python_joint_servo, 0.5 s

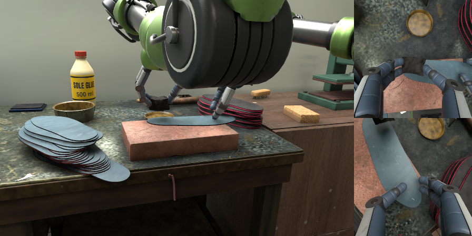R joints -22 18 79 36 -101 45, 556 55 64, 34 26 -90, 87 -46 19, 24, tips 0 -21 145, 12 20 147, -12 20 147. L joints 9 8 97 44 -97 75, 575 208 99, 34 -5 -94, -13 -99 0, 37, tips 0 27 146, 12 -26 147, -12 -26 147. Torso joints 560. Camera -94 360 259, 92 -27 -30, -28 -96 2
right.servo_j([-0.380, 0.314, 1.376, 0.620, -1.762, 0.783])
right.gripper.move(0.024)
right.move_thumb(0.000, -0.021, 0.145)
right.move_index(0.012, 0.020, 0.147)
right.move_middle(-0.012, 0.020, 0.147)
left.servo_j([0.158, 0.143, 1.692, 0.772, -1.690, 1.305])
left.gripper.move(0.037)
left.move_thumb(0.000, 0.027, 0.146)
left.move_index(0.012, -0.026, 0.147)
left.move_middle(-0.012, -0.026, 0.147)
torso.move(0.560)

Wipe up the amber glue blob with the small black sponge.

right.servo_j([-0.383, 0.312, 1.370, 0.616, -1.756, 0.781])
right.gripper.move(0.028)
right.move_thumb(0.000, -0.026, 0.147)
left.servo_j([0.183, 0.199, 1.647, 0.775, -1.716, 1.296])
left.gripper.move(0.034)
left.move_thumb(0.000, 0.026, 0.146)
left.move_index(0.012, -0.025, 0.146)
left.move_middle(-0.012, -0.024, 0.146)
